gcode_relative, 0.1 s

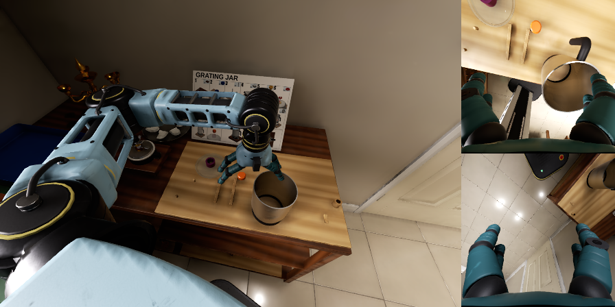R 366 -299 480, 0 0 -100, 48 88 0, 112, tips 19 -66 131, 19 66 131, -19 66 131, -19 -66 131. L 395 155 191, 4 3 -100, 59 -81 1, 112, tips 19 83 121, 19 -82 121, -19 -82 121, -19 82 121. Base. Head 33 49. Camera 119 42 617, 55 36 -75, 54 -84 0

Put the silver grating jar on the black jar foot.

T1 G91 G1 X0.0 Y-0.6 Z-0.1
T2 G91 G1 X3.9 Y-11.9 Z-6.1 A0.1 B0.3 C-1.8 S111.7
